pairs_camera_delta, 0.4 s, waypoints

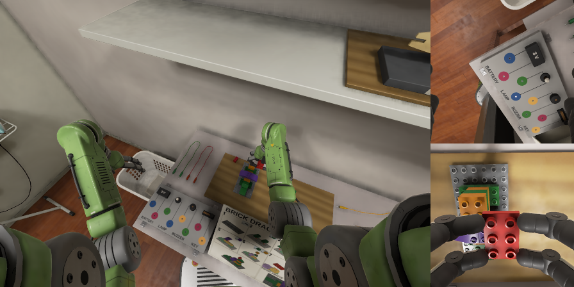R 224 108 863, 0 58 81, 92 32 -24, 26, tips 18 -21 130, 18 20 130, -18 21 130, -18 -21 130. L -357 127 667, 0 58 81, 81 -47 34, 126, tips 18 74 147, 18 -74 147, -18 -74 147, -18 74 147. Base. Camera 900, 0 -58 -81

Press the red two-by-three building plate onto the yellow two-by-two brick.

R: position x=+1 y=+0 z=+0 rotation rx=+0.0 ry=-0.1 rz=+0.1 grip=-15 thumb thumb_x=+0 thumb_y=+14 thumb_z=-8 index index_x=+0 index_y=-25 index_z=-16 middle middle_x=+0 middle_y=-25 middle_z=-16 ring ring_x=+0 ring_y=+26 ring_z=-18 | L: position x=+1 y=+0 z=-1 rotation rx=+0.0 ry=-0.1 rz=+0.1 | base forward=+16 left=+21 turn_left=-0.2
